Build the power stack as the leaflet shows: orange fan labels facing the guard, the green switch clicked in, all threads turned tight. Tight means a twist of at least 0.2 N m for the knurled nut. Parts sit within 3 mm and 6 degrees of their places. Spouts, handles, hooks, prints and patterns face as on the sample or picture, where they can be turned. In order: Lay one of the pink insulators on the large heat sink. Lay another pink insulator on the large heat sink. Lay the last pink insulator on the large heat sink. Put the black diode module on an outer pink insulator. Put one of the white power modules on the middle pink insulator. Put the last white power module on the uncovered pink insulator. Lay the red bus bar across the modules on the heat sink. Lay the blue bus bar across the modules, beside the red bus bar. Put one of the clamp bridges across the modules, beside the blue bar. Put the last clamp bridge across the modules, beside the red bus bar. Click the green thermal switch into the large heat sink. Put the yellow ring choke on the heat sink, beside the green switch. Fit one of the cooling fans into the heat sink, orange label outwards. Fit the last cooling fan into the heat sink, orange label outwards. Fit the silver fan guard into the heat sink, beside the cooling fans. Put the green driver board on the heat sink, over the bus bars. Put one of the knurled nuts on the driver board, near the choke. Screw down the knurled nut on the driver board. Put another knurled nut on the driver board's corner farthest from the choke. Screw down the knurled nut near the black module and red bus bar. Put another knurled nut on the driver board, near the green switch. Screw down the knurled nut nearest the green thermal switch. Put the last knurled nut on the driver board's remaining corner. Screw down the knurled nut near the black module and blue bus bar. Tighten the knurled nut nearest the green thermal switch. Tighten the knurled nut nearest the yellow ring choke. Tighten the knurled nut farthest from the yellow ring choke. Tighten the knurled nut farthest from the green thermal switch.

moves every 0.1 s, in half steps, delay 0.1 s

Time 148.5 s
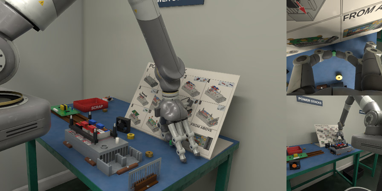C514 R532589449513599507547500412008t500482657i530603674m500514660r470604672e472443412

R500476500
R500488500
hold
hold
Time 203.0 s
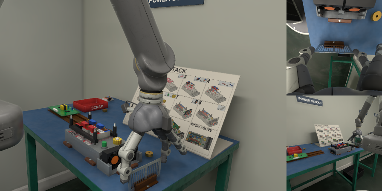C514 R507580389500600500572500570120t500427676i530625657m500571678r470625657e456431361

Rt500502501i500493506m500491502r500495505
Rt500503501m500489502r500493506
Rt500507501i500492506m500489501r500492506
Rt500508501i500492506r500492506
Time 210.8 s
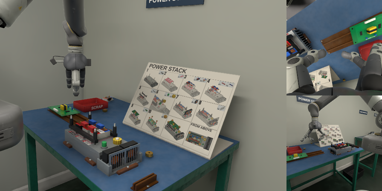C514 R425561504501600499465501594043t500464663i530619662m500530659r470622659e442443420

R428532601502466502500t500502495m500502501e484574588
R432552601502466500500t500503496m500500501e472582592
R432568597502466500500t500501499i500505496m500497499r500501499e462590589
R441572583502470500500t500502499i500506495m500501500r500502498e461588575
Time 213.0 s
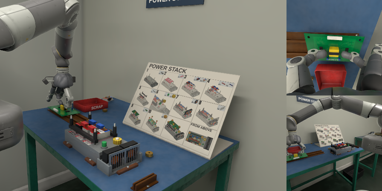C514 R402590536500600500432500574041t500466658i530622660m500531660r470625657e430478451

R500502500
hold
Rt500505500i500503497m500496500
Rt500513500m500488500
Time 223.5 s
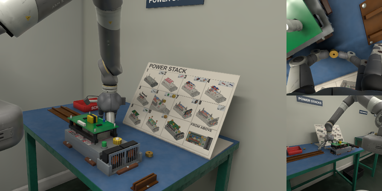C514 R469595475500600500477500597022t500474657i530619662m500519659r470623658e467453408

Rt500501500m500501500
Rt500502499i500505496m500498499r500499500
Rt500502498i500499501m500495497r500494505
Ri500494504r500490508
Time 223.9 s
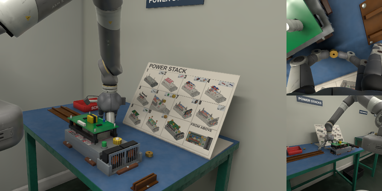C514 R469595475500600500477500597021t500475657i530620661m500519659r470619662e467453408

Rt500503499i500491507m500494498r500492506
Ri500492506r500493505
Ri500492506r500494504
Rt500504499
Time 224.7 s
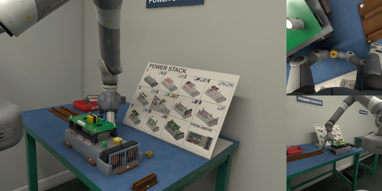C514 R470594476500600502477498597019t500476657i530612668m500519659r470610669e467453407

R502470490
R504446482
R507430464
R513422446498502500500
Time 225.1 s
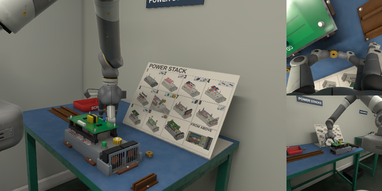C514 R471584471500600501477500597019t500476657i530608670m500519660r470608670e463445400

R517418432
R519420424500504502500
R519426420e459448417
R521436420498502502500e455456427
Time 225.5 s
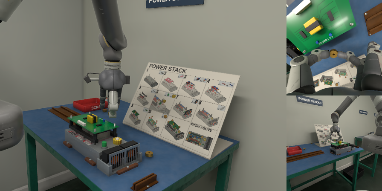C514 R475566455500600501479499598019t500476657i530608670m500519660r470608671e454432382

R519456422498504500500e457466443
R517478428e467476455
R515496444498502502500e482488472
R511508462
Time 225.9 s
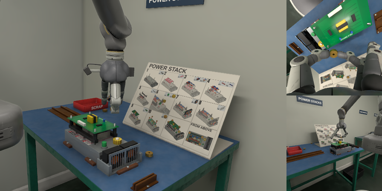C514 R479560439500600501481499598019t500476657i530608670m500519660r470608671e446426372

R506514478
R502512492
R500508498
hold
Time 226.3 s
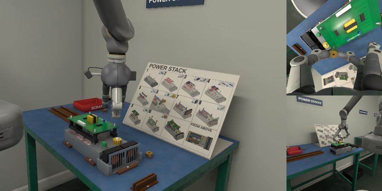C514 R479563436499600500482500598019t500476657i530608670m500519660r470608671e447426371

hold
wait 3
R500504500500502498500
R500510500
R498516500500500500500
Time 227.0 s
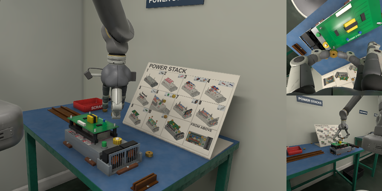C514 R479563436500600500482500598019t500476657i530608670m500519660r470608671e448427372

R498522500
R500524500
R500520500
R500516500
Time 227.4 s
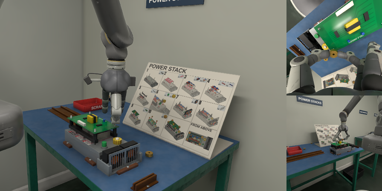C514 R479568436500600500482500598019t500476657i530608670m500519660r470608671e451429374

R500512500
R500506500
hold
hold
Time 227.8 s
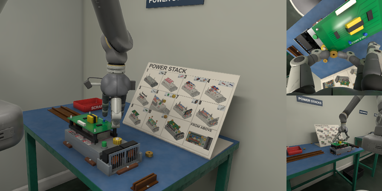C514 R479570437500600500482500598019t500476657i530608670m500519660r470608671e452429374

R500500498500510500500
R500500496500524500500
R500500498500554500500
R500500498500584500500
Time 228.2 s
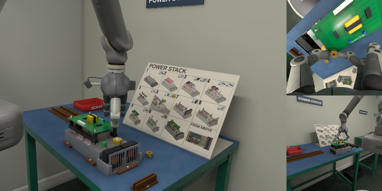C514 R479570436500600500496500600019t500477657i530608670m500519660r470608671e451429376

R500500498500598500500
R500500498500598500500e484494516
R500500498500598500500
R500500498500600500500
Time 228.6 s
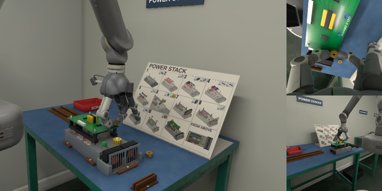C514 R480570436500600500564500577019t500477657i530608670m500519660r470608671e447427380

R498500498500598500500
R498500498500598500500
R498500498500598500500
R498500498500598500500e486498512
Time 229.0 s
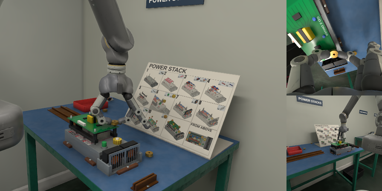C514 R480570436500600500599500511019t500477657i530608670m500519660r470608671e442426384

R498500498500598500500
R498500498500598500500
R498500500500598500500t500502500m500493497
R498500500500598498500
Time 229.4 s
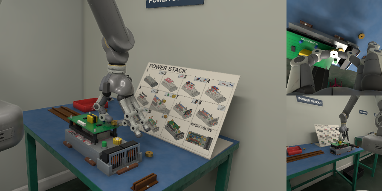C514 R480570436499600500580500439019t500477657i530608670m500519660r470608671e439426387

R498500500500598498500
R498500500500598500500e490498512
R498500500500598500500
R500500502500592500500
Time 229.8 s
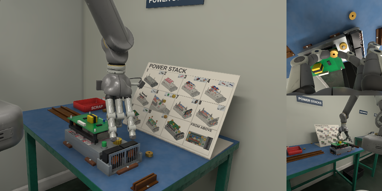C514 R480570436500600500516500401019t500476658i530608670m500519660r470608671e436425390

R498500502500558500500
R500500502500522500500
hold
hold
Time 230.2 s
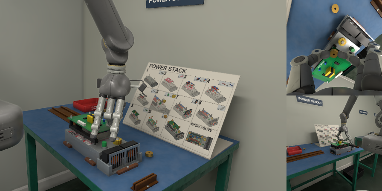C514 R479570436500600500479500402019t500476658i530608670m500519660r470608671e435425392

Rm500495497r500500499
Rt500501500m500498499
Rt500499500m500501500r500501500
Rt500497500m500502500
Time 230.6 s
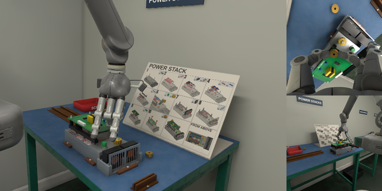C514 R479570436500600500479500402021t500476658i530608670m500520660r470604673e435425392

Rt500496500m500503500
Rt500496500
Rt500498500m500502500r500500501
Ri500503498m500502500r500503498
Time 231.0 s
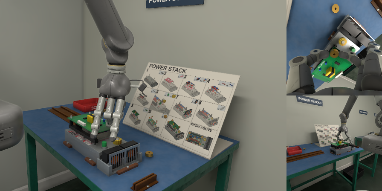C514 R479570436500600500480500402027t500472658i530608670m500523660r470608670e435425392

R502500500500492500500i500509493r500510493
R502500500500454500500i500512491r500507495
R500500498500412500500t500501500r500514489
R500500498500394500500i500509493
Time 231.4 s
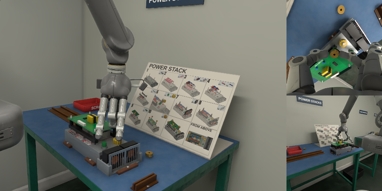C514 R480570436500600500515500401029t500472658i530617663m500524660r470616665e436425390

R500500500500394500500r500508493e518502480
R500500502500394500500i500505496
R500500500500392500500r500505496
R500500500500392500500
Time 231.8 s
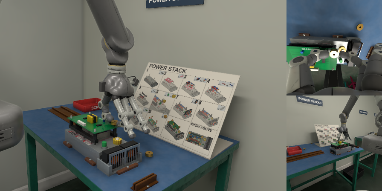C514 R480570436500600500584500446028t500473658i530623659m500524660r470621660e440426387

R500500500500394500500i500502498
R500500500500394500500e520504476
R500500498500392502500
R500500498500394502500
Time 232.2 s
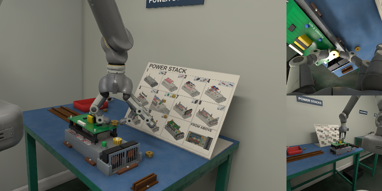C514 R480571436500600500596500526028t500473658i530625657m500524660r470625657e444427382

R500500500500394500500
R500500500500394500500
R500500500500394500500
R500500500500392500500t500507500m500495500e526508474
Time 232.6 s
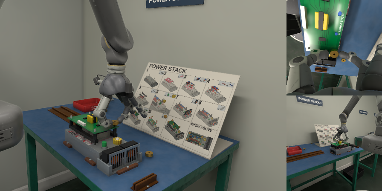C514 R480571436500600500545500589028t500473658i530625657m500524660r470625657e448428378

R500500500500392500500t500510500
R500500500500408502500t500504500m500495500
R500500500500450500500t500498500m500499500
R500500502500486500500t500500498i500497503m500494497r500497503
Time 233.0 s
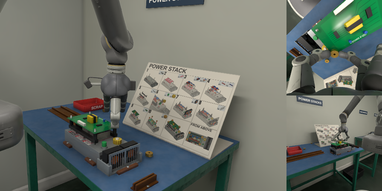C514 R480570436500600500482500598021t500477658i530625657m500522661r470625657e452429374

Rt500504497i500493506m500490495r500493506
Rt500506496i500493506m500489494r500493506
R500500498500514500500t500506497i500492506m500490495r500492506
R500500498500556500500t500507497i500492506m500489495r500492506
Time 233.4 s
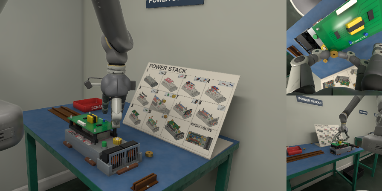C514 R479571436500600500486500599019t500477657i530618663m500520659r470618663e452429374

R500498500500594500500i500492506r500492506
R500498500500606500500i500492505r500492505
R500498500500608500500i500492505r500492505
R500498500500608500500i500492505r500492505e482494516
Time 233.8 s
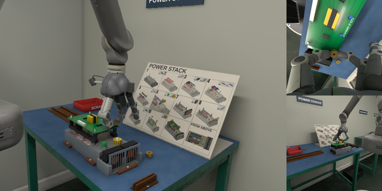C514 R479571436500600500560500580018t500478657i530607670m500519659r470608670e447427379

R500500500500608500500i500492505r500492505
R500500500500608500500
R500498500500608500500
R500498500500606500500
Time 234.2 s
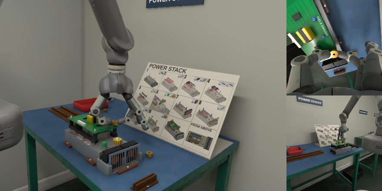C514 R480571436500600500600500509018t500478657i530600674m500519659r470600674e443426384

R500500500500606500500
R500500500500606500500e486496514
R500498500500606500500
R500498500498608500500
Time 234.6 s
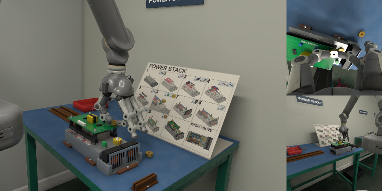C514 R480571436499600501573501432018t500477657i530600675m500519659r470600675e439426387

R500500500498608500500
R500500500500606498500t500503499m500495498
R500498500500606498500t500499500m500499500e486498512
R500498500500566500500t500498500m500501500
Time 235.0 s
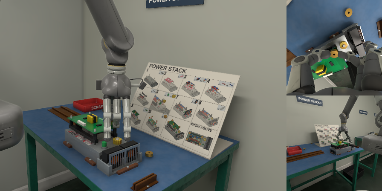C514 R479571436500600500498500400020t500477658i530600675m500520660r470600675e436425391

R502500500500478500500t500497500m500502500
R500500500500414500500t500497499m500503499
R500500500500392500500t500497500
R500500500500390500500m500502499
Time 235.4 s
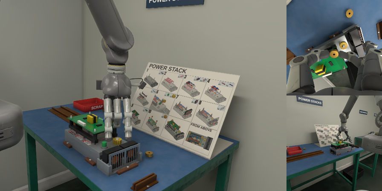C514 R480570436500600500543500410026t500474657i530600675m500523660r470600675e438425389

R500500500500392500500i500508495r500508495
R500500500500394500500i500514491m500501500r500514491e520504478
R500500500500392500500i500515490m500501501r500519487
R500500498500392500500i500515489r500515489
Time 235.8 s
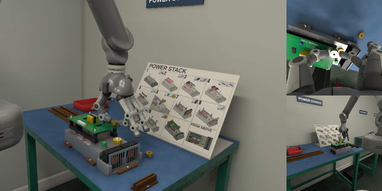C514 R480570436500600500596500472028t500473657i530611667m500524659r470612667e441426385

R498500500500392500500i500512491r500511491
R498500500500394500500i500509493r500506495
R500500500500394502500r500504497
R502500500500392502500r500502498e524508476
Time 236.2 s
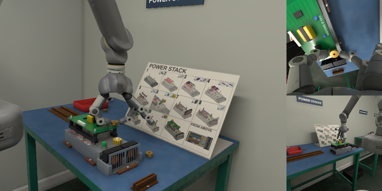C514 R479571436500600500585500553029t500472657i530624658m500525660r470624658e445427381

R502500500500394500500i500501499r500501499
R500500500500394500500t500502500m500498500
R498500500500394500500t500510500m500490500e524508476
R500500500500394500500t500502500i500500499m500498499r500500501
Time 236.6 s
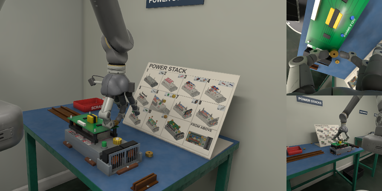C514 R479570436500600500518500598024t500475658i530624658m500522660r470625657e450429376

R502500498500422500500t500502500i500501499m500497500r500501500
R500500500500466500500m500496498r500499501
Rt500503498i500499500m500491496r500496503
Rt500505497i500495504m500488494r500493506
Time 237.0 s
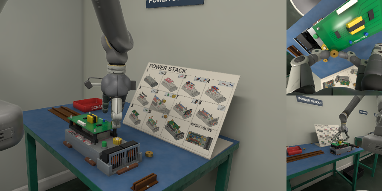C514 R480570436500600500481500598021t500476658i530621660m500520660r470624658e452430374

Rt500506497i500492506r500493506
R500500498500530500500t500506497i500494505m500488495r500492506
R500500498500574500500i500496503r500492506
R498500500500602500500i500498501r500492506
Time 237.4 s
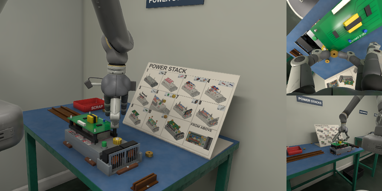C514 R480571436500600500508500600019t500477657i530610669m500519659r470614665e451429376

R498498500500610500500r500492505e480492520
R498498500500610500500r500492505
R498500500500610500500i500496502r500493504
R498500500500608500500i500494503r500492504
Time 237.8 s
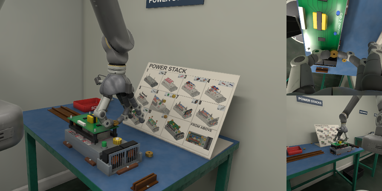C514 R480571436500600500580501560018t500477657i530608670m500519660r470605671e446427381

R500500500500608498500
R500500500500610498500i500494503r500494503
R500498502500608500500i500494503r500494502e484496514
R500500502500606500500
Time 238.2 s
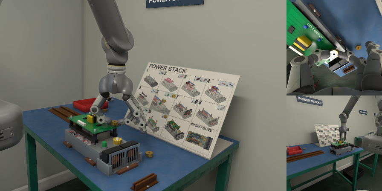C514 R480571436500600500598500480018t500477657i530600674m500519660r470597675e442426385

R500500502500608500500i500495502r500497501
R500498502500608500500
R500500502500608500500
R500500502500606498500t500505498m500491496e486498514
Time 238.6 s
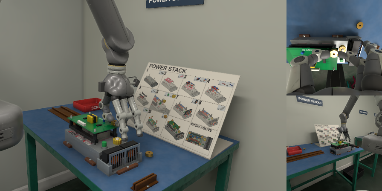C514 R479571436499600500550501413018t500477657i530595676m500519660r470594676e438425389

R502498502500606498500t500502500m500496499
R502498502500600500500t500499500i500501500m500501500
R502500502500532500500t500498500m500502500
R502500500500444500500t500496499m500503499
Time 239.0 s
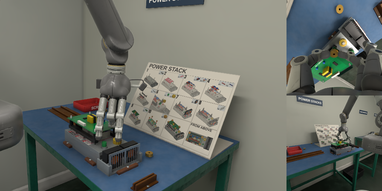C514 R479571436500600500494500400022t500476657i530596676m500521660r470594676e435425391

R500500500500400500500t500496500
R500500500500392500500i500502499m500503500r500502499
R500500500500392500500t500499500m500502500e520502480
R500500500500392500500i500512494r500513494
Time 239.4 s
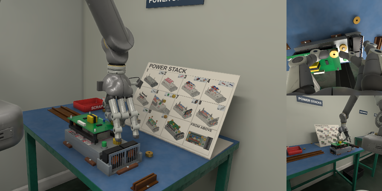C514 R480571436500600500568500426028t500473657i530597675m500524660r470595676e439425388

R500500498500394500500i500517490m500501500r500517491
R500500500500394500500t500500501i500516490r500516490
R500500500500392500500i500513491r500516489
R500500500500392500500i500512491r500513490e520506478
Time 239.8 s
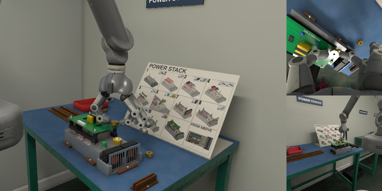C514 R480571436500600500600500501029t500472657i530615665m500525660r470614665e442426384

R500500500500394500500i500509493r500510493
R500500500500394500500r500505496
R500500500500392500500
R500500498500392500500r500501499
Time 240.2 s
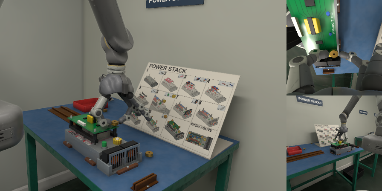C514 R480571436500600500566500575029t500473658i530624658m500525660r470625657e447427380

R500500498500394500500t500505500i500501499m500495500e526510476
R500500500500394500500t500504500m500496500
R500500500500400500500t500502499i500499501m500496499r500500499
R500500500498440500500t500504500i500500499m500500501r500502498
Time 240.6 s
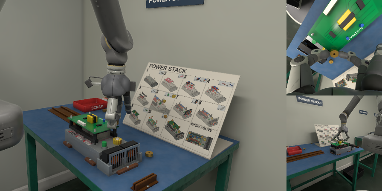C514 R480571436500600500490500600023t500476658i530624657m500522660r470621660e452429374

R500500500498482500500t500499500m500499500r500503497
Rt500501499i500499501m500495498r500503497
Rt500503497i500496504m500490495r500499501
R498500500500508500500t500506497i500492506m500488494r500495504
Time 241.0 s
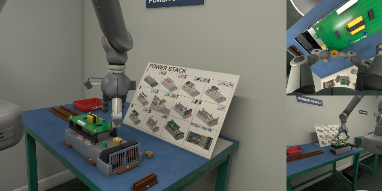C514 R480571436500600500482500598021t500476657i530623658m500521660r470619662e452429374

R498500500500546500500i500493506r500493505
R500500498500588500500t500506498i500492506m500489495r500493505
R500500500500606500500t500506498i500492506r500492505
R500500500502610500500i500492505r500492505e480494516
